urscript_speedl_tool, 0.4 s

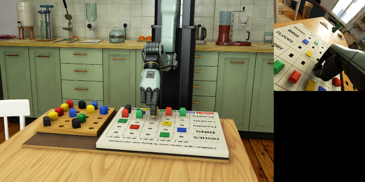R 71 390 1229, 0 100 -1, -18 -1 -98, 9, tips 19 36 149, 21 75 150, 8 54 76, -13 52 68. Camera 463, 0 25 97, 100 -1 0

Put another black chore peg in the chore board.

speedl(in_tool([-0.001, -0.001, 0.020, 0.00, 0.00, 0.00]), a=5)
rq_move(255)
set_thumb([0.000, 0.000, 0.000])
set_index([0.000, 0.000, 0.000])
set_middle([0.000, 0.000, 0.000])
set_ring([0.000, 0.000, 0.000])
